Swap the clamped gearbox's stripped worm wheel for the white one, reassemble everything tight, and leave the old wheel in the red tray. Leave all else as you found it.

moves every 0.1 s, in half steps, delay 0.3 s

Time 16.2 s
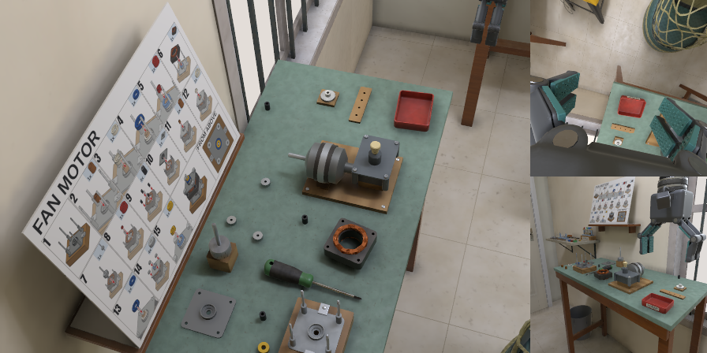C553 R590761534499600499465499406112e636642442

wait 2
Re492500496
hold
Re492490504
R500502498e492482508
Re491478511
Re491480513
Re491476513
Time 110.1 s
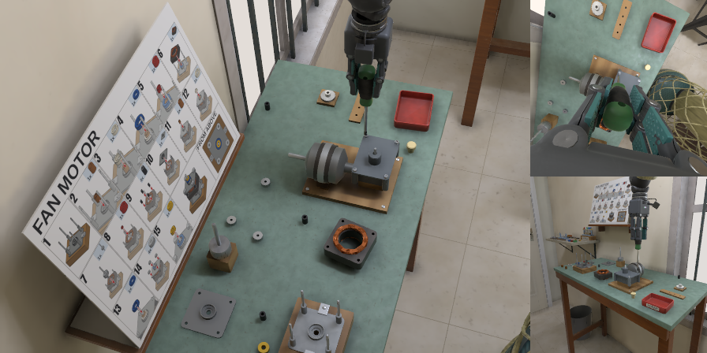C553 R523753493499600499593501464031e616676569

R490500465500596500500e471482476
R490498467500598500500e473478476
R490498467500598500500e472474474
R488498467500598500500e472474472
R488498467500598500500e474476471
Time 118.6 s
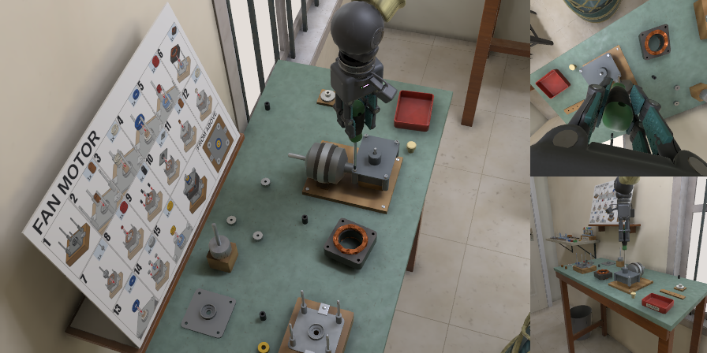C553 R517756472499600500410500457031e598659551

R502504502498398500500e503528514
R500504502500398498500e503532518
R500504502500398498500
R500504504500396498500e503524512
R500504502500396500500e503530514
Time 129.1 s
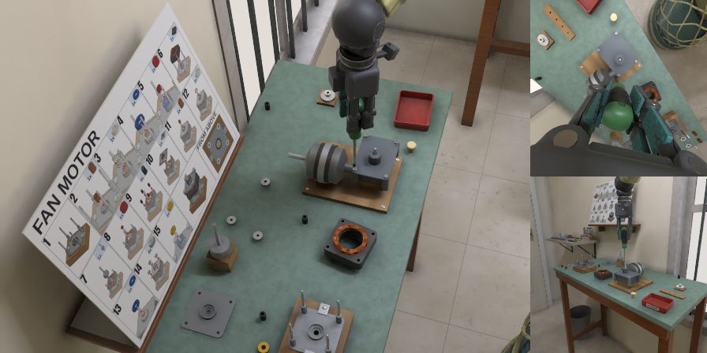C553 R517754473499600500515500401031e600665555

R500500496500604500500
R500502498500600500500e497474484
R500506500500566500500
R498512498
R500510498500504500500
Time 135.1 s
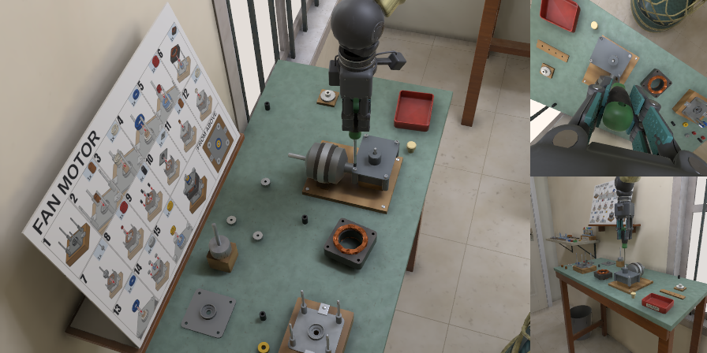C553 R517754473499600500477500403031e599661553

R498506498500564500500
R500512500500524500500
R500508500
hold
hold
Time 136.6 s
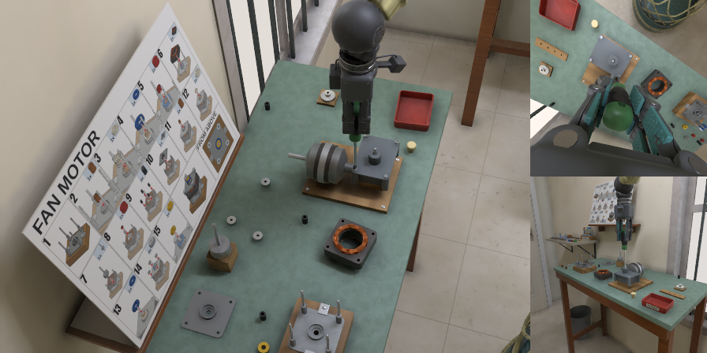C553 R517756473499600500498500400031e599663553

R498504502500398500500e498526508
R498504502500398500500e499528510
R498504500500398500500
R498504500500396500500e496522504
R498504498500396500500
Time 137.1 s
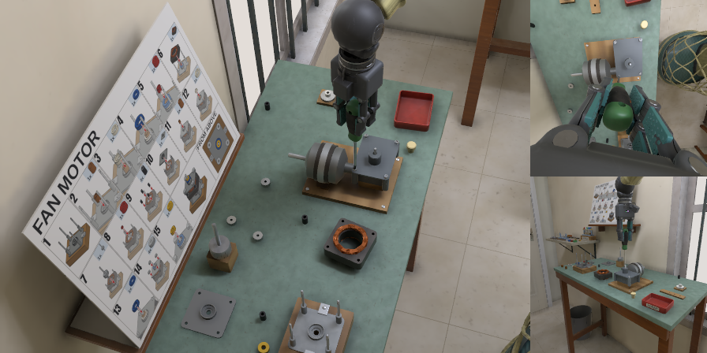C553 R517756473499600499580501440031e600669556

R498504498500398500500e496524504
R498504498500398500500
R498504498500398500500e496522504
R498504498500398500500
R500504498500398500500e498518504
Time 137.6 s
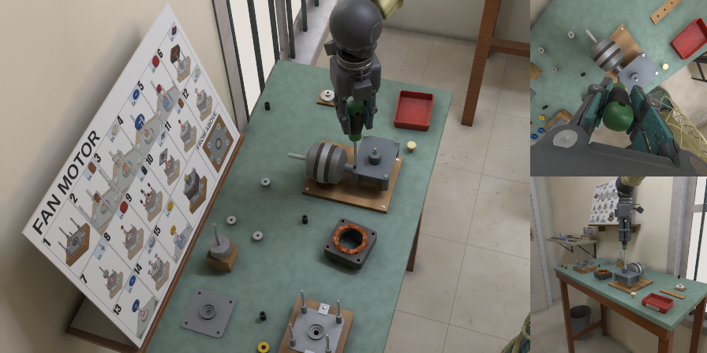C553 R516756474499600499595501531031e599675558

R500504498500396500500e498520504
R500504498500396500500e496520502
R500504498500396498500e496518502
R502504498500398500500
R502502498500404500500e498516502
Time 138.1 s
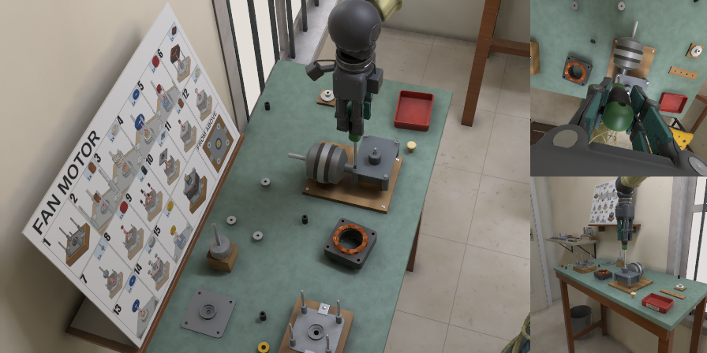C553 R516755473499600499530501595030e598679559

R500496498500436498500
R500488500500480498500
R500488500500534500500
R500492500500578500500e502486498
R500496500500598500500e502488498
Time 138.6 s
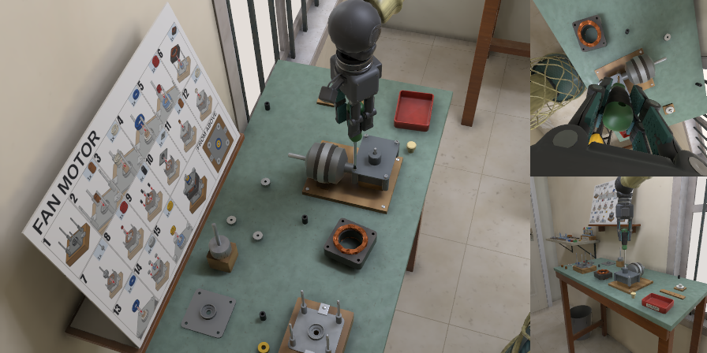C553 R516755473500600499449501586031e598683559

R500498502502602500500e502488498
R500500502502602500500
R500498502500600500500e504482498
R502498500500602500500e504486500
R502498502500604500500
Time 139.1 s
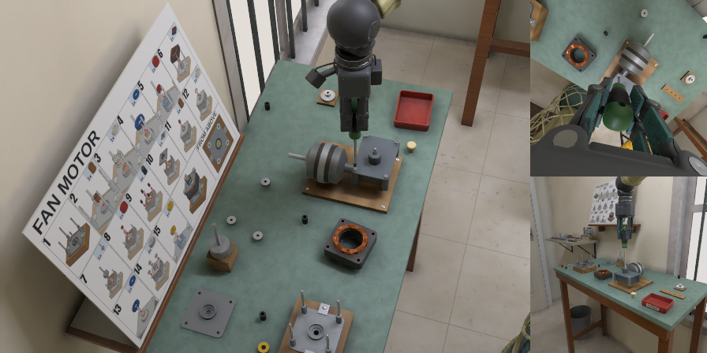C553 R516754473500600499513501599030e599679559

R502500502502604500500e502482496
R502500500502604500500
R502498498500602500500e504480496
R502498498500602500500e502484496
R504500500500602500500
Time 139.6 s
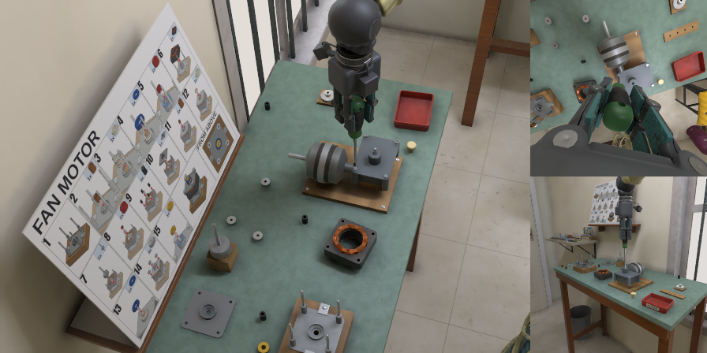C553 R516754474499600499589501546030e599674558

R502498500500602500500e502478492
R502498498502602500500e500482492
R502500496502602500500
R502504498500592500500e497480490
R502508498500556500500
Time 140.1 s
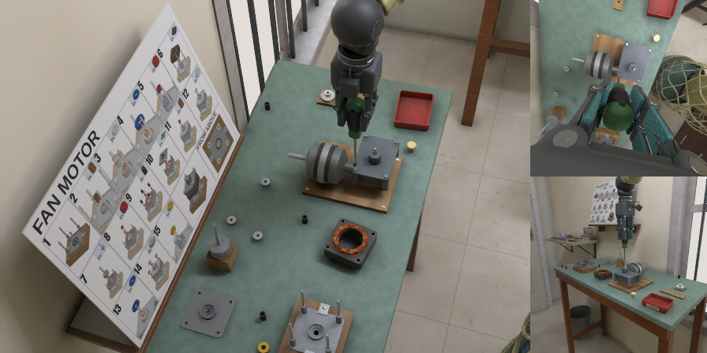C553 R517754474499600499588501453030e600669556

R500512500
hold
R500502500500500500500
hold
hold
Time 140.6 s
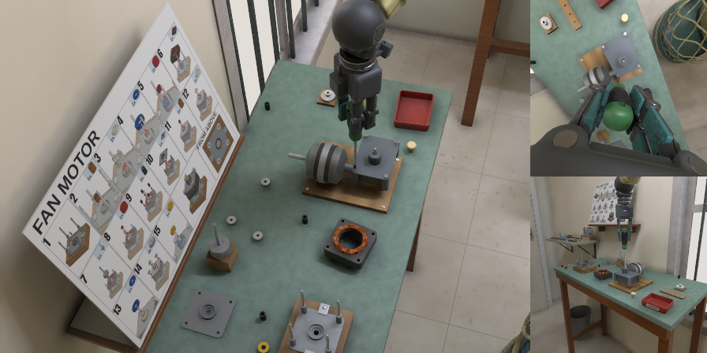C553 R517756473499600500544500410031e599665555

R500502500500458500500e498514504
R498502500500414500500
R498502502500398500500e498526508
R498502502500396500500
R498502500500394500500e498526508
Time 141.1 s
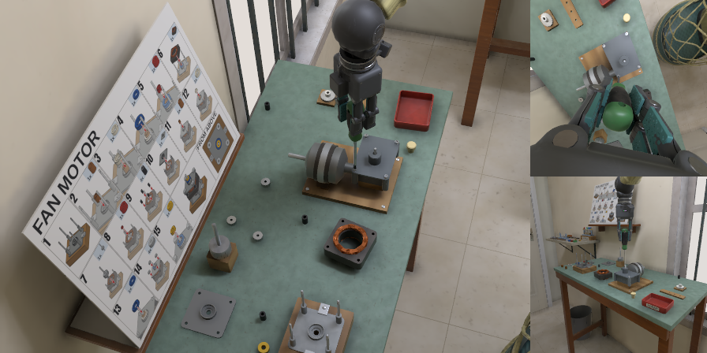C553 R517756473499600500554500416030e599666555

R498502500500396500500
R498502498500396500500e498526508
R498502498500396500500
R498502498500396500500e496522504
R498502498500396500500
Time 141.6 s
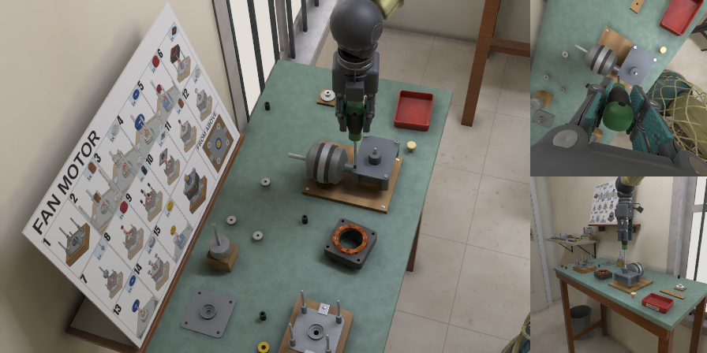C553 R516755474499600499600501497030e599672557

R498502498500398500500e496518502
R500502496500396500500
R500502496500396500500e496520502
R500502496500396500500
R500502498500398498500e498518504
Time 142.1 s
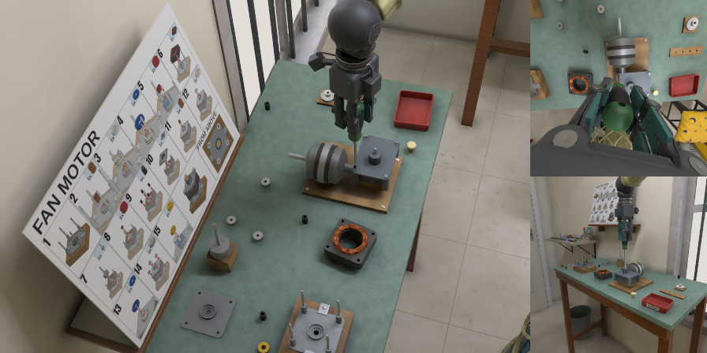C553 R516755473499600499558501581030e599677558

R502496498500424498500
R502488500500466500500
R502484500500518500500
R504486500500568500500e504486500
R506492498500594500500e504488500
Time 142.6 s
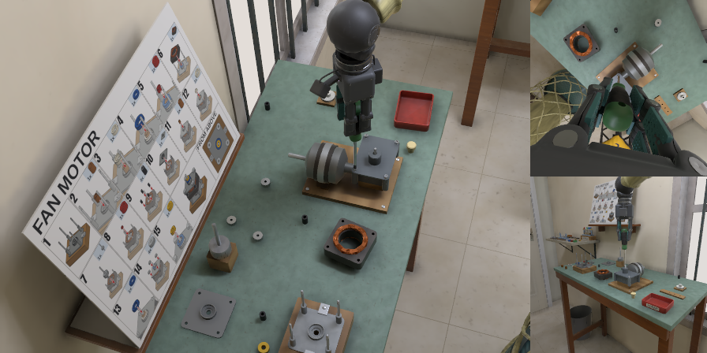C553 R516755473500600500473500596031e598681559

R510498497500598500500e506486500
R514500497500598500500e508482500
R518498495500600500500e510480501
R520498495502598500500e510478501
R524500493502598498500e508480500
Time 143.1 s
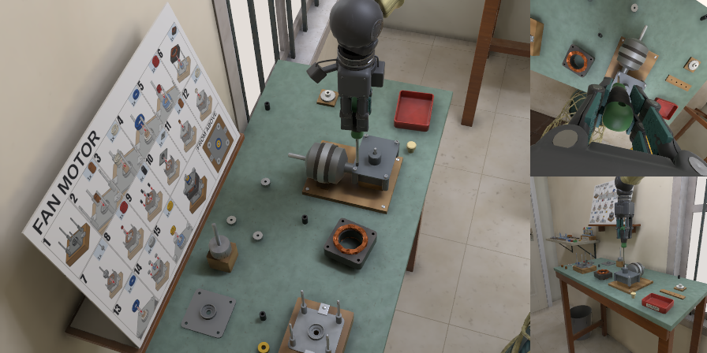C553 R517753473500600499530501595030e599677559

R524498493500598498500e510480501
R524498493500598500500e512478501
R526498493500598500500e512476499
R526498491500598500500e510478497
R524498491502598500500e508478498
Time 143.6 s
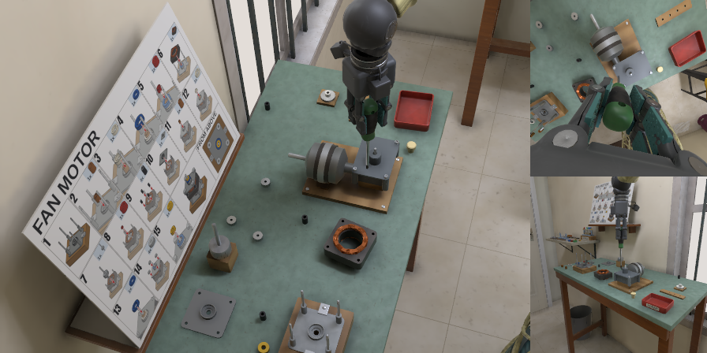C553 R523753471500600499594501533030e602672559

R522498491502598498500e506478496
R520500491500598498500e506476496
R518500493500598500500e506474494
R514498493500598500500e504474492
R510498493500602500500e501474488
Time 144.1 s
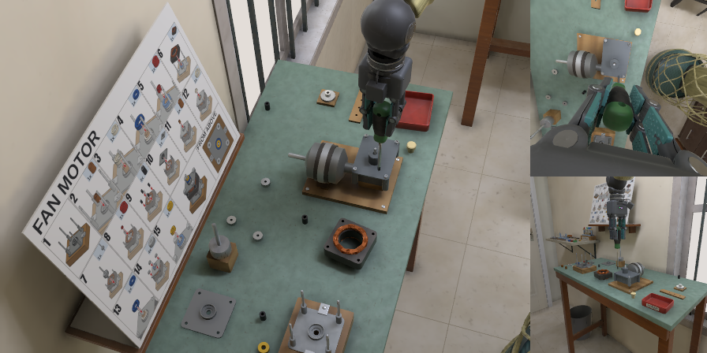C553 R529753469499600500583501445030e604666558

R506502494502602500500e499476488
R504510496502604500500
R500512498500590500500e495482488
R500514498500550500500
R500514500500516500500
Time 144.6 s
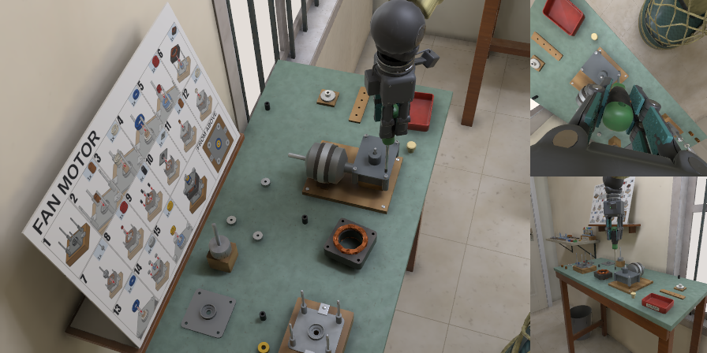C553 R533753467499600500504500400030e605659556

hold
R500502500
hold
hold
R500502500500482500500
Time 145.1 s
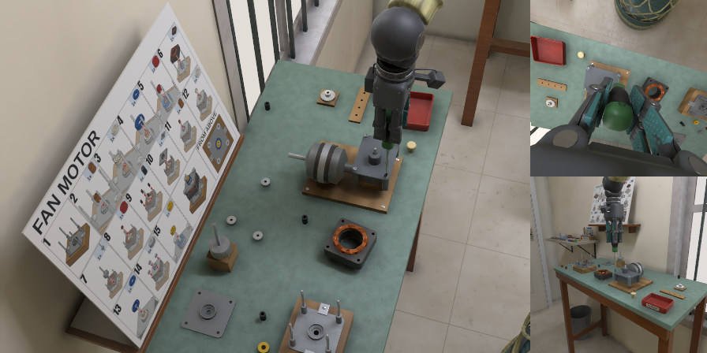C553 R533756467499600500463500407031e604657554

R500504500500462500500e500512506
R500504502500442500500
R500504502500426500500e501522512
R500504502500412500500e501528514
R498504502500400500500
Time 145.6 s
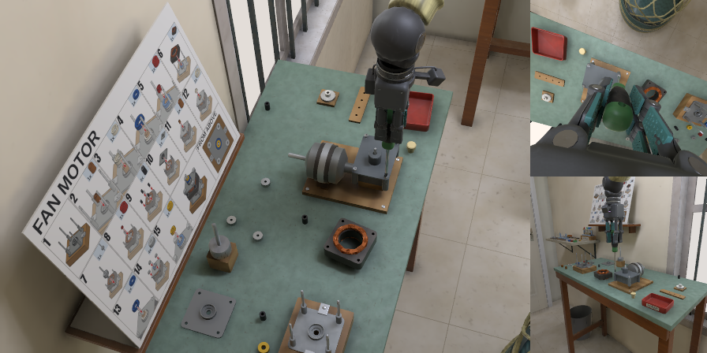C553 R533756467499600500475500403030e604658554

R498504502500396500500e499526510
R498504500500396500500e499528512
R498504500500398500500e499526510
R498504500500398500500
R498504500500398500500e501524510
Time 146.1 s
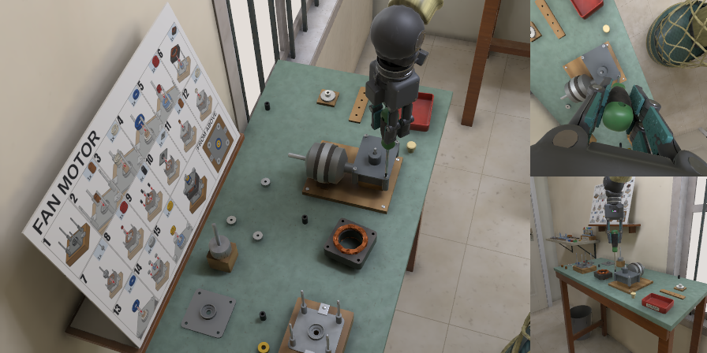C553 R532756468499600500554500416030e604663557

R498504500500398500500
R498504500500398500500e498524508
R498504500500398500500
R498504498500398500500e496522504
R498504498500396500500
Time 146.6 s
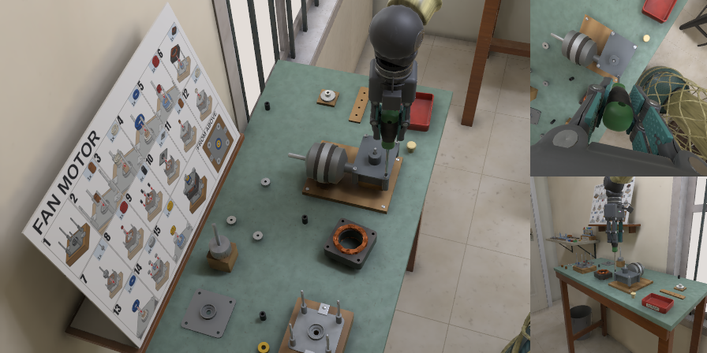C553 R532756468499600499600501495030e604669560

R498504498500394500500e496522504
R500504498500392500500
R500504496500394500500e496520504
R500504496500394500500
R500504498500392498500e496522504
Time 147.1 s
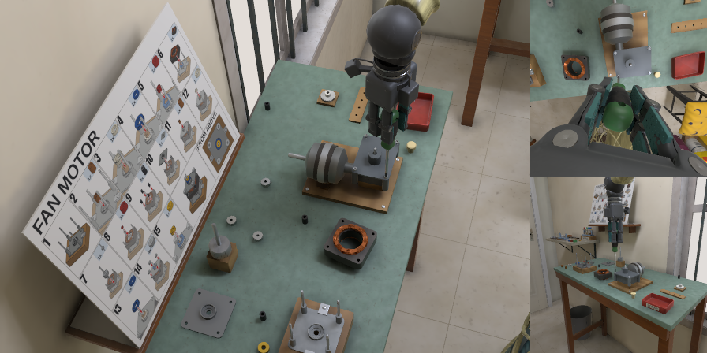C553 R531756468499600499562501578030e604674561

R502504498500394498500
R502504498500394500500e498522506
R502498498500424500500
R500490500
R500486500500524498500
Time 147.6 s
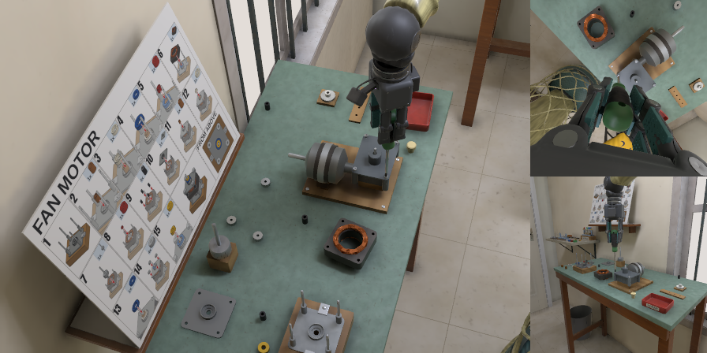C553 R531756467500600499469501595030e603678561

R500490498500572500500e502484496
R500496500502598500500e502486498
R500498502502602500500
R498498502500600500500e504484498
R500498500500600500500
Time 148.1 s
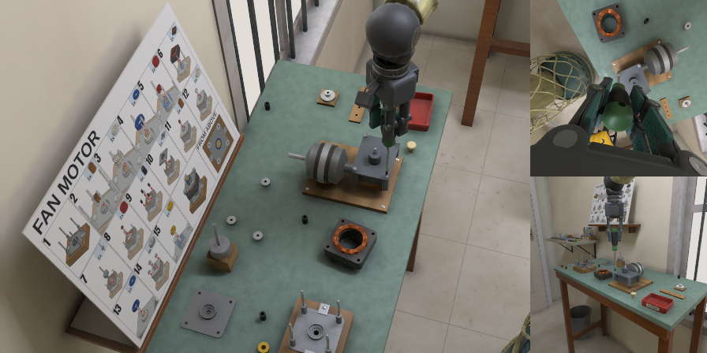C553 R531755467500600499462501592030e603678562

R502500502500602500500e504486498
R502498502502602500500
R502500502502600500500e504484498
R502498500500600500500
R502500500500602500500e504486498
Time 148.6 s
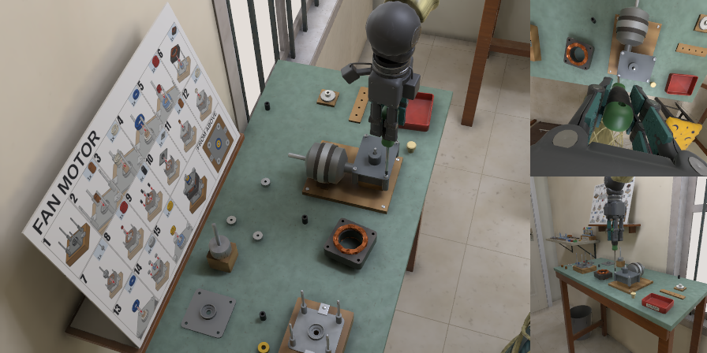C553 R531754468500600499554501584030e604673561

R502498500502602500500
R502500500502600500500e502480494
R502498498500600500500
R502500498500602500500e502480494
R502496498500600500500
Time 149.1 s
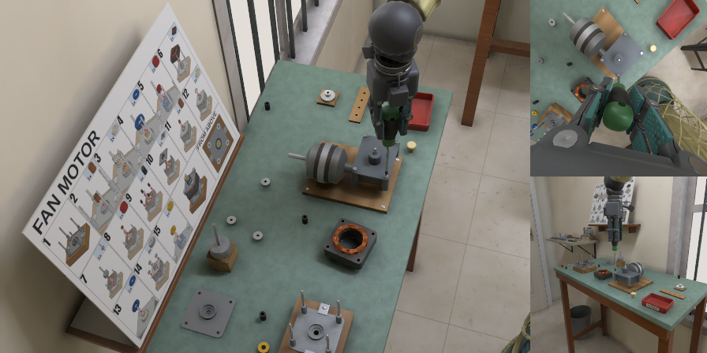C553 R532755468499600499600501505030e605668559

R502500498500600500500e499480490
R502498498502600500500e499480490
R502498498502602500500
R500498496500600500500e497474486
R500498496500602500500e497478488
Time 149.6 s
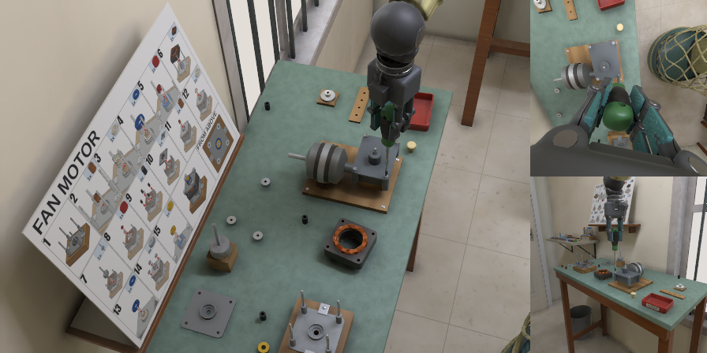C553 R532755468499600500563500422030e605662557

R500500498500604500500
R500500498500604500500e499472484
R500500496500604500500e497474482
R500502496500604500500e497472480
R498506498500574500500
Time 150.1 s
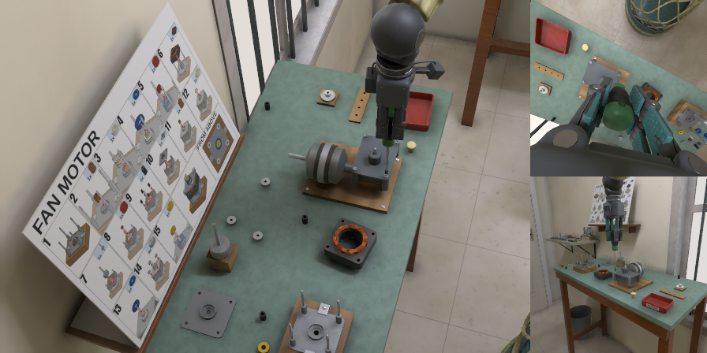C553 R533755467499600500472500404030e604655553

R500510498500532500500
R500508500
R500504500
hold
hold
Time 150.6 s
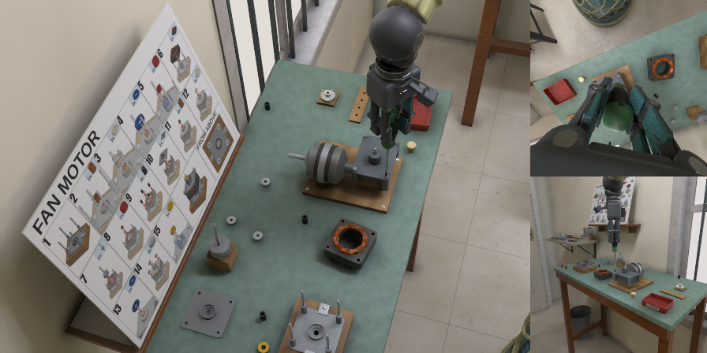C553 R532756467500600500415500447031e604649549

R502502500500456500500e501520512
R502504502500412500500
R502504502500394500500e501534520
R500504502500394500500e501538522
R500504502500394498500
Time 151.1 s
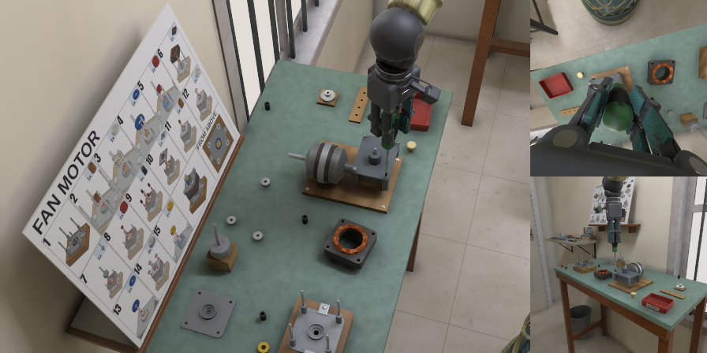C553 R532756467499600500429500430030e604651550

R500504504500396498500e501528516
R500504502500398500500
R500504502500400500500e501530516
R498504502500398500500
R498504502500398500500e501528512
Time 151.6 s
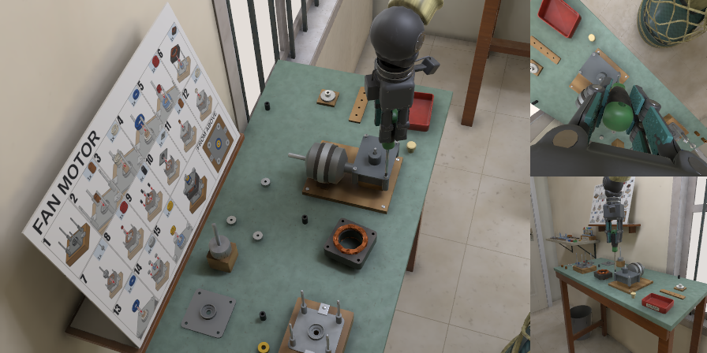C553 R533756467499600500518500402030e604658555

R498504502500398500500
R498504502500398500500e499526510
R498504500500398500500
R498504500500396500500e498524508
R498504498500398500500
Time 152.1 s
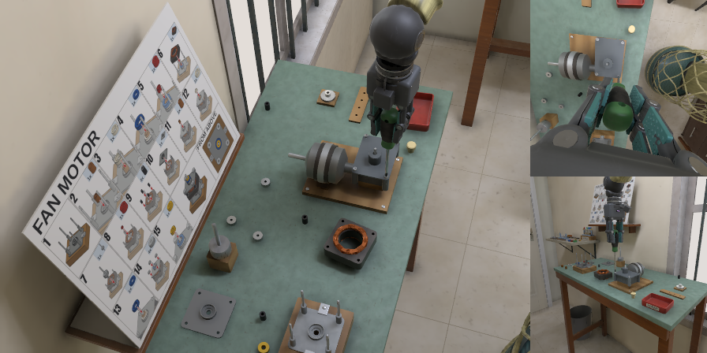C553 R532756468499600500590501457030e604665558

R498504498500398500500e496524506
R498504498500398500500
R498504498498400498500e498522506
R498504498498398500500e498524506
R500504498498396500500e498524506
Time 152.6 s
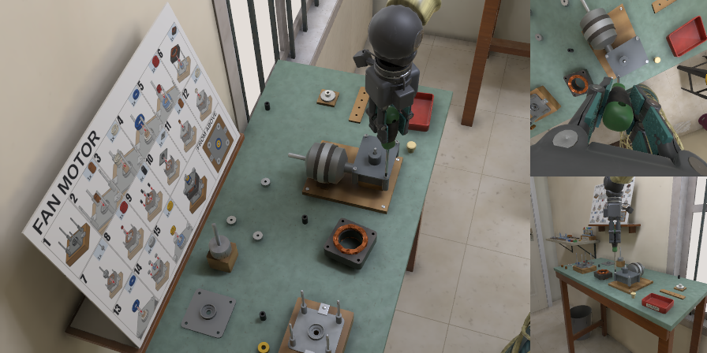C553 R532756468499600500587501549030e604670560

R500504496500396500500
R502504496500398500500e498522506
R502504496500400500500
R502504498498398500500e498522504
R502502498498402498500
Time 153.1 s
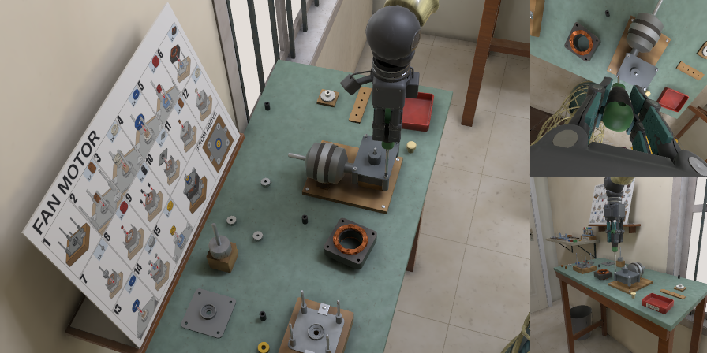C553 R531756467500600500510501599030e603674561

R502496500500436500500
R500490500500480500500
R500488500500536498500e502496500
R500492500500580500500e502490498
R498496502502600500500e502484498
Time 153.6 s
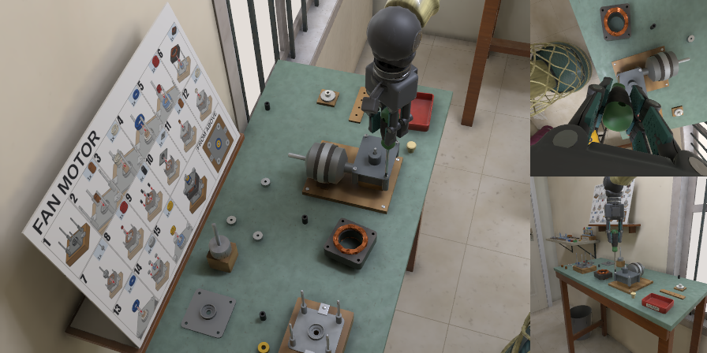C553 R531756467500600499440500580030e603678562

R500498502502602500500
R500500500500600500500e504484498
R500498500500602500500
R500498502500602500500e504484498
R502498502502600500500e504484498
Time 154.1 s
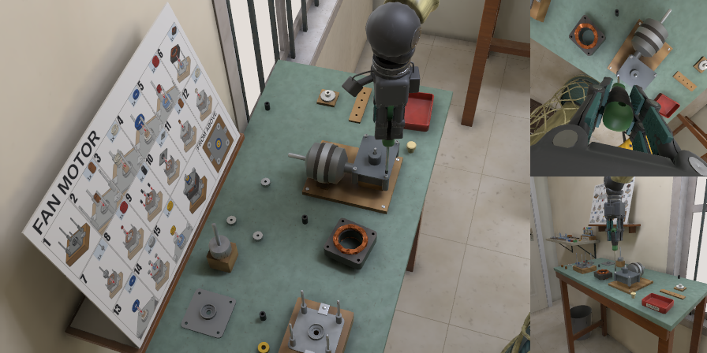C553 R531755468500600499512501599030e603674561

R502500500502600500500e502484496
R502498500500600500500
R502498500500600500500e504480496
R502498500500600500500
R502500500500602500500e502480492
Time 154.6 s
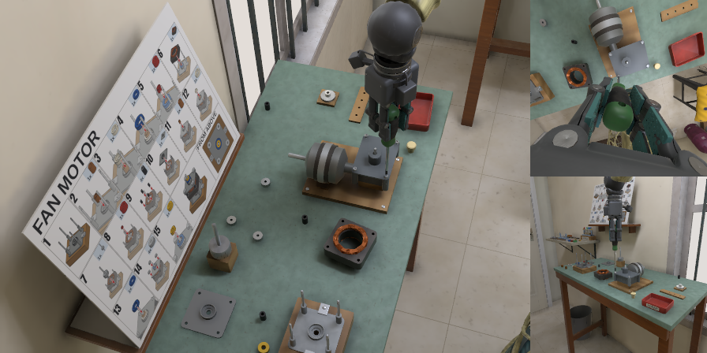C553 R532754468499600499588501547030e604670560

R504500500502602500500e500482492
R502498498502600500500
R502498498500600500500e499476488
R502498498500600500500e502480492
R502500498500602500500
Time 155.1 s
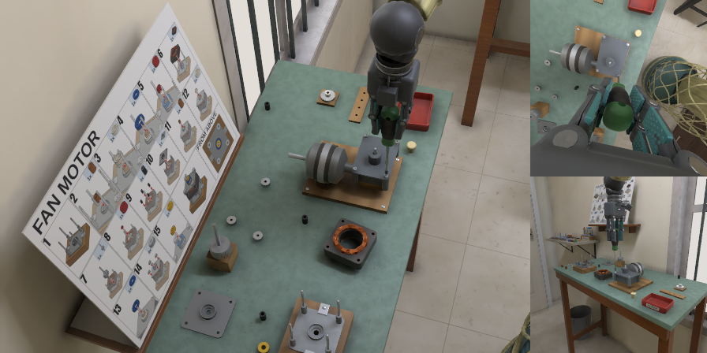C553 R532754468499600500590501456030e605664558

R502500496500604500500e499474486
R502498496500604500500
R500498496500604500500e497474484
R500498498502606500500e497474484
R500500498500604500500
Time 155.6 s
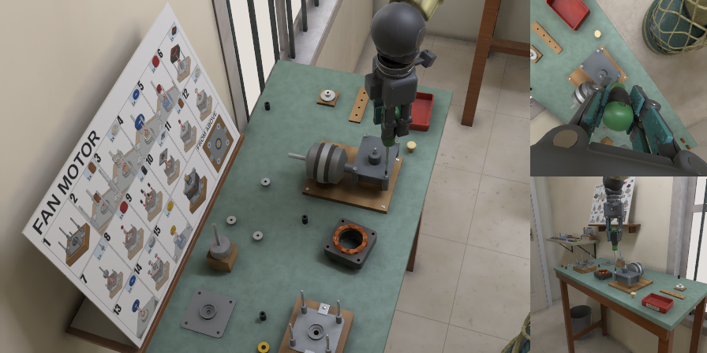C553 R533755467499600500515500401030e605657555

R498500496500604500500e497468478
R498500496500598500500
R500508498500562500500e495486488
R500512500
R500510500500504500500
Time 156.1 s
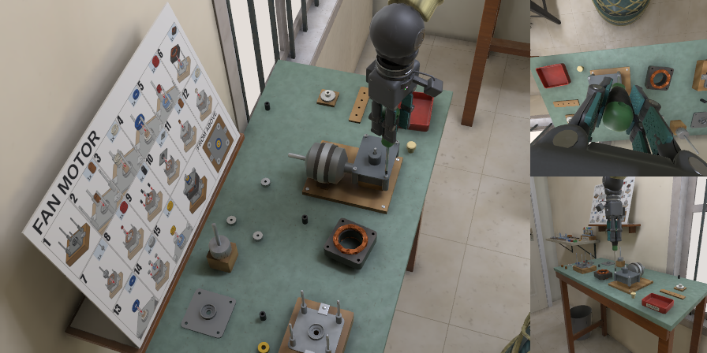C553 R532755467500600500426500433030e604649550

hold
hold
R502504500500454500500e501518510
R502504502500410500500e501532520
R502504504498394500500
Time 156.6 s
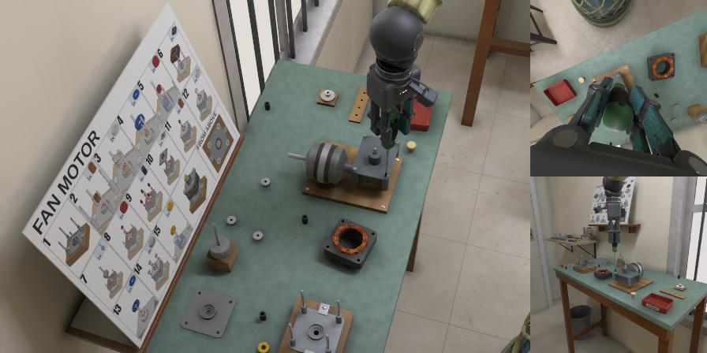C553 R532756467500600500415500448031e603647548

R500504504498394498500e501536522
R500504502500392500500e499538520
R500504502500392500500e499534516
R500504502500394500500e501530516
R498504502500396500500
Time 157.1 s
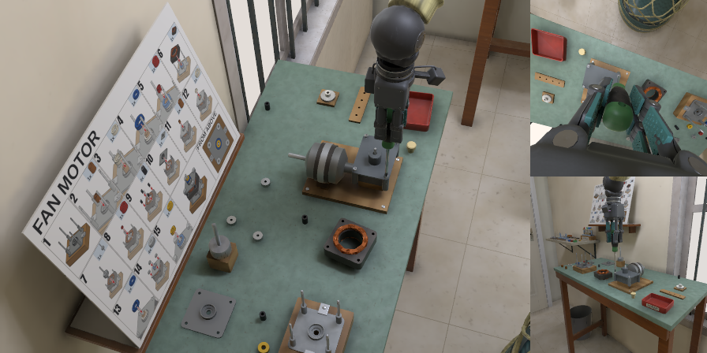C553 R533756467499600500479500402030e604654552

R498504502500396500500e499528512
R498504502500396500500
R498504502500396500500e501528512
R498504500500398500500
R498504500500396500500e499528510
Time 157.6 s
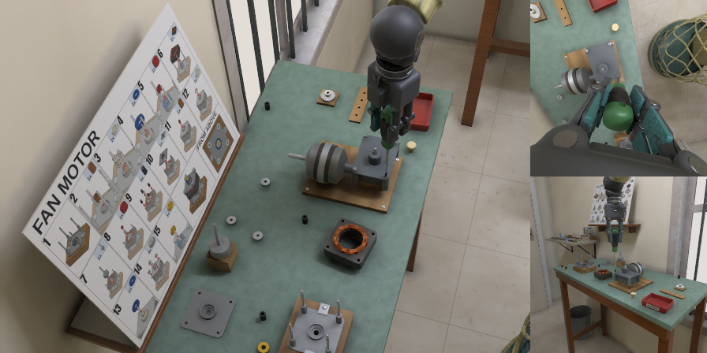C553 R532756468499600500569500428030e604661556

R498504500500396500500
R498504500498398500500e498526508
R498504500498398500500e498526508
R498504498500398500500e496522506
R500504496500396500500e496522506
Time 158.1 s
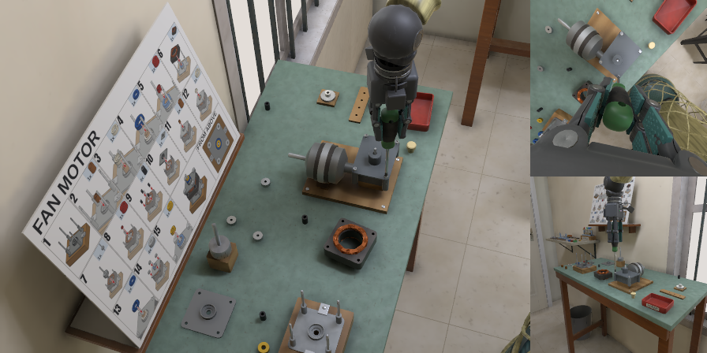C553 R532756468499600500599501515030e604667559

R500504496500396500500
R500504498498396500500e498520504
R500504498498396500500e498526506
R500504498498396500500
R502504498500398500500e498518504
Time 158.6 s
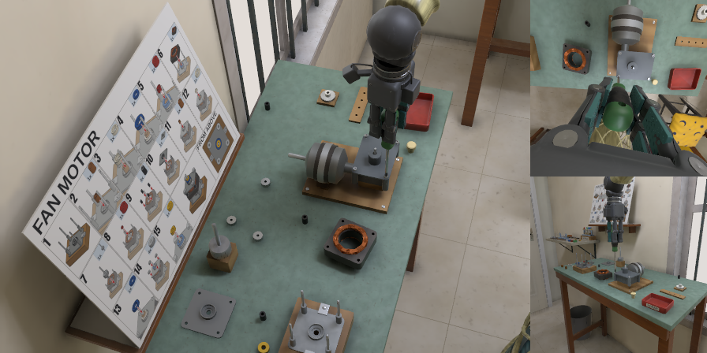C553 R531756468499600500546501589030e603672560

R502504496500396500500e498522506
R502502498500402500500
R502496500498438500500
R500488500500486500500e502502502
R500488500500540500500e502494500
